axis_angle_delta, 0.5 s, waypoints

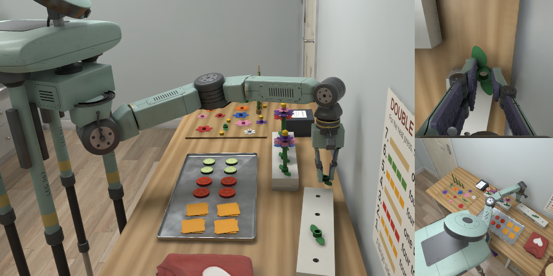R 813 281 880, 0 0 -100, 93 37 0, 19. Base. Camera 1093 -789 1479, -49 78 -40, 86 50 -7

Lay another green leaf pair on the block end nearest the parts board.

position: -2.1 -3.0 2.1; rotation: -0.27 0.33 -0.91 0.9; gripper: 1.4
